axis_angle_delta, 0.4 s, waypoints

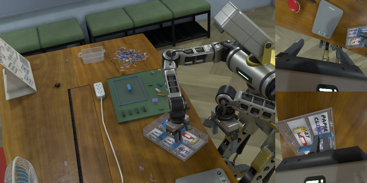R 447 -13 65, 1 0 -100, 93 36 1, 12. L 397 282 280, 0 0 -100, 0 -100 0, 110. Base. Camera 979 1120 1238, -25 -78 -57, -92 37 -10

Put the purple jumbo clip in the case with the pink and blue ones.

right position: 0.3 -0.2 -0.7; rotation: 0.37 0.92 -0.08 0.5; gripper: 0.0
left position: 0.0 0.0 0.0
base: 0.0 0.0 0.0
